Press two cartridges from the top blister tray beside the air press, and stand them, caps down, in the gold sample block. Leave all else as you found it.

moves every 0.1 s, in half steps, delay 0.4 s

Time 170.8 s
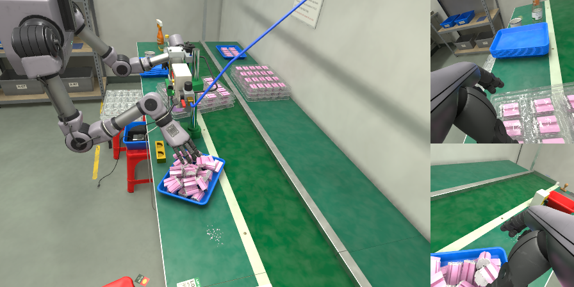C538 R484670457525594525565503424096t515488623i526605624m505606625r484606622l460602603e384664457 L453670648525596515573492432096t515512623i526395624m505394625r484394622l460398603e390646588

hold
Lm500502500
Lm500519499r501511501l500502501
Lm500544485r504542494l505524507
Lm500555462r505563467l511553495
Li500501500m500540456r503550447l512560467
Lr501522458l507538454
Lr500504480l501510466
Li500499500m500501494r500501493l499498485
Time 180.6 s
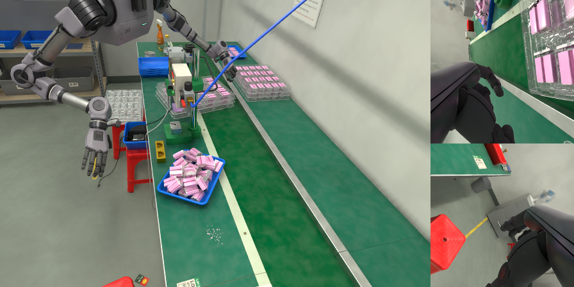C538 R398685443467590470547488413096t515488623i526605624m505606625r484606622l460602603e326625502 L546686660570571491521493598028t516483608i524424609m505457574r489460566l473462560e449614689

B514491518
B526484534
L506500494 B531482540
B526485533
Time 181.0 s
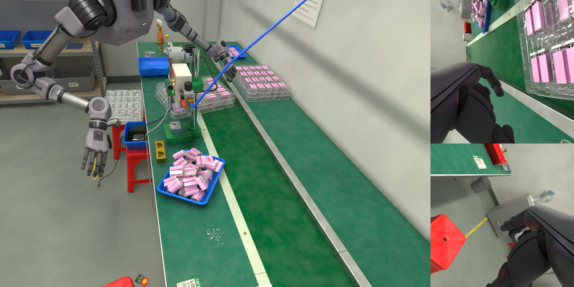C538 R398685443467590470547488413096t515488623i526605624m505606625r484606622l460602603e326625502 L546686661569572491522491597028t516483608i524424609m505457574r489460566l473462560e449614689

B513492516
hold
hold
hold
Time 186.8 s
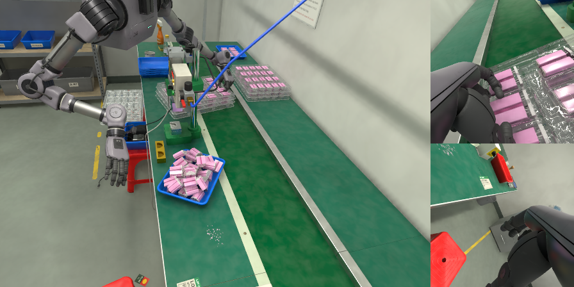C538 R420685432470590467556488418096t515488623i526605624m505606625r484606622l460602603e342625483 L528710665477597488442497581023t516479608i523428609m505456565r488459559l473461553e465626666

L498494499i500504499m500501502r500500501l500500502
L500488500t500496500m500501503r500501502l500501502
L500482500i500505499m500501503r500501503l500501503
L502472501t501495499l500501501
L501464503500502500500t501494499i500506499m500499499r500499499l500500499
L503452507501506494500m500500497r500499497
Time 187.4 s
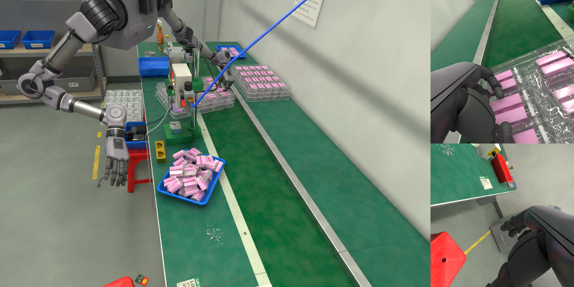C538 R420685432470590467556488418096t515488623i526605624m505606625r484606622l460602603e342625483 L528709665477597488442497581022t515479608i523428609m505456566r488458558l472461553e464626667

L505446510501510487500i500506498m500500497l500499498
L508450507501520475500t501493498i500507497m500500497r500499497l500499498
L508460502503530464500t501492498i499508497m500499498
L510470499504536458500t501493498i500507497l500499499
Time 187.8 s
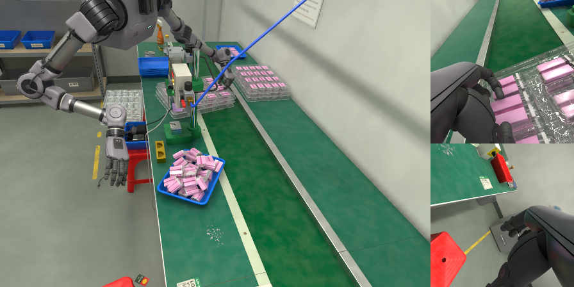C538 R420685432470590467556488418096t515488623i526605624m505606625r484606622l460602603e342625483 L528704665477597488442497582022t515479609i523428610m505456568r488459560l473462554e461624670

L510478499505536456500t501492498i499508497m500499499l500499499
L513484498505536456500t501490497i499509496
L513488498505534456500t501489497i499510496
L513490501508534456500t501488496i499511495
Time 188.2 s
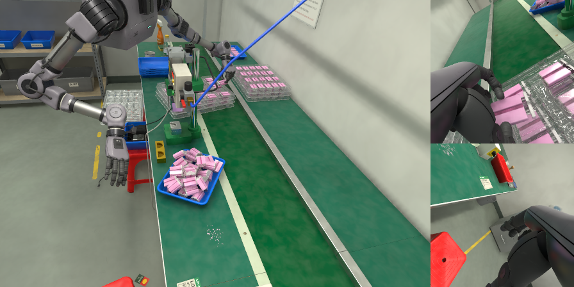C538 R420685432470590467556488418096t515488623i526605624m505606625r484606622l460602603e342625483 L531694667492599492454504589022t515479609i523429610m505456564r488457556l472460552e456618677

L513492501511532455500t502486496i499513495
L514492504512532453500
L514492504513532454500t502490497i499509496
L513492505514528457500t502489496i499511495
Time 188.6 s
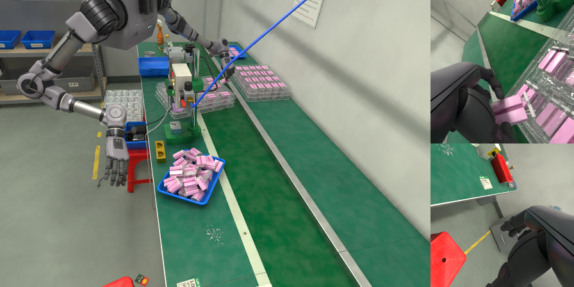C538 R420685432470590467556488418096t515488623i526605624m505606625r484606622l460602603e342625483 L534690666522597494481510598022t515479609i523429610m505455563r488457556l472460551e452615681

L513494505515526460500t501493498i499507497
L509496505512520468500i499506498
L507496504509514477500
L503498502505506487500
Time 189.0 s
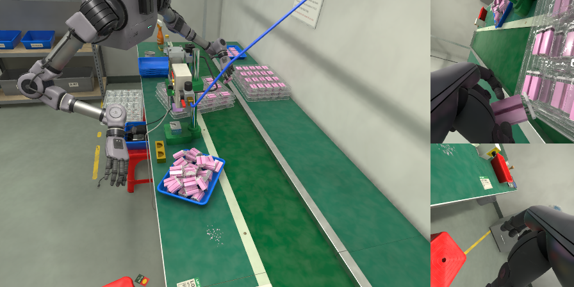C538 R420685432470590467556488418096t515488623i526605624m505606625r484606622l460602603e342625483 L538688667550586494506504600022t515479609i523429610m505455563r488457556l472460551e448614682

hold
hold
hold
B498496502
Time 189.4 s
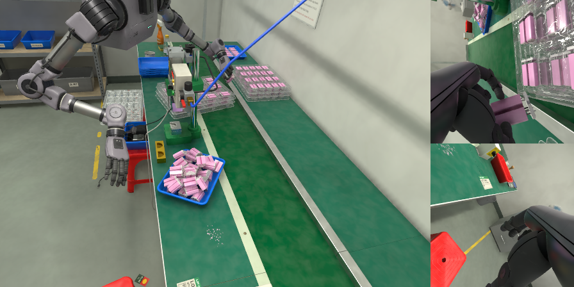C538 R420685432470590467556488418096t515488623i526605624m505606625r484606622l460602603e342625483 L541686668568572492521492598022t515479609i523429610m505455563r488457556l472460551e446613683

B495489507
B491480513
B487471518
B484462523
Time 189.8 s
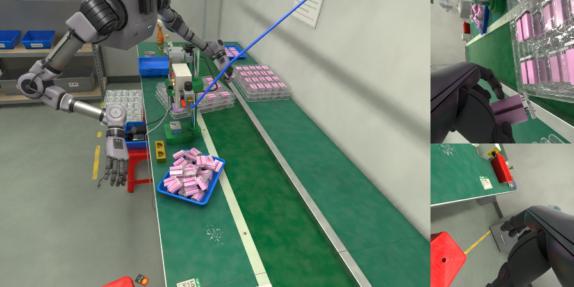C538 R420685432470590467556488418096t515488623i526605624m505606625r484606622l460602603e342625483 L541686668569572492521491597022t515479609i523429610m505455563r488457556l472460551e446613683

B481455527
B479449531
B477444534
B475439537
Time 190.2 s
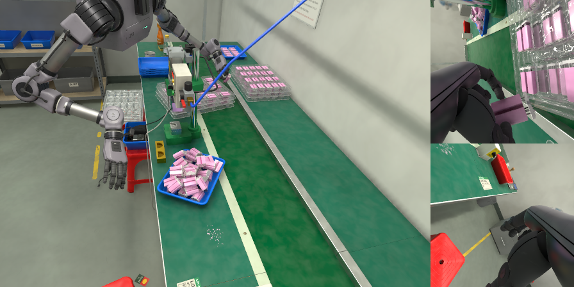C538 R419685425472589465559488420096t515488623i526605624m505606625r484606622l460602603e338625471 L530686666569572495517491598022t515479609i523429610m505455563r488457556l472460551e432613676

B473434541
B473434541
B472431542
B472431542
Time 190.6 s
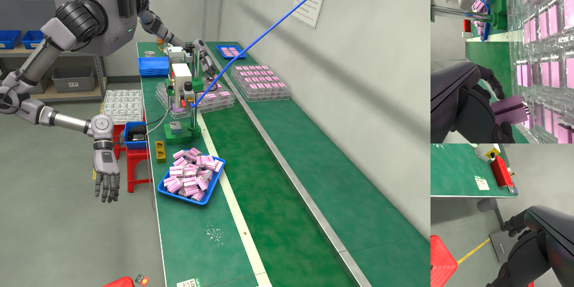C538 R417685411474589463565488425096t515488623i526605624m505606625r484606622l460602603e334625453 L510686659570572500509491599022t515479609i523429610m505455563r488457556l472460551e413613663

B472431542
B473434540
B475439537
B477444535
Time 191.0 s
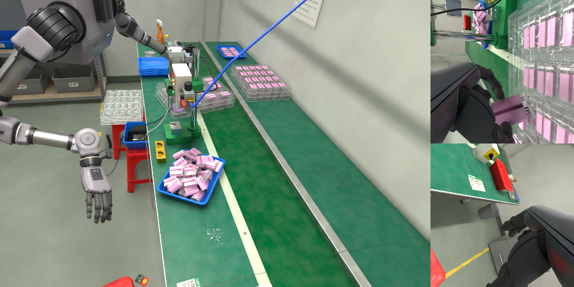C538 R416685390479589461574488433096t515488623i526605624m505606625r484606622l460602603e329625422 L480686647569572508498491600022t515479609i523429610m505455563r488457556l472460551e383613640

B479449532
B481455528
B484461524
B487469519
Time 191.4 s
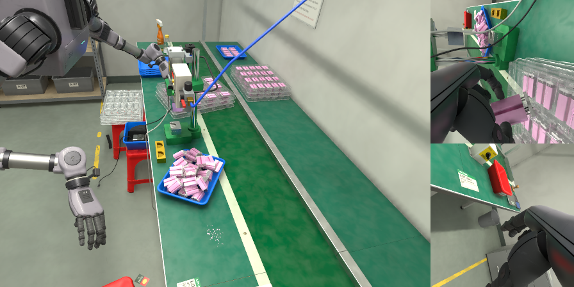C538 R418685366484589458582488443096t515488623i526605624m505606625r484606622l460602603e328625383 L448686629568572517485491598022t515479609i523429610m505455563r488457556l472460551e351613607

B490477514
B494486509
hold
hold
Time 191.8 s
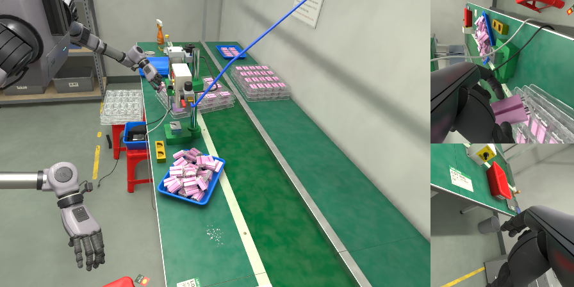C538 R421685352487589457586488450096t515488623i526605624m505606625r484606622l460602603e330625364 L430686616566572522477491597022t515479609i523429610m505455563r488457556l472460551e337613589

Lt502494498
hold
hold
hold
